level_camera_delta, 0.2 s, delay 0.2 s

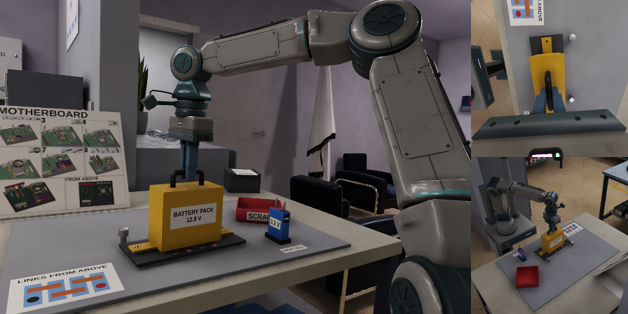R -92 122 669, 1 100 0, -59 0 81, 11. Base. Camera 289, 1 12 99, 100 -6 0

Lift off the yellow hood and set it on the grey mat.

R500465500500500500496
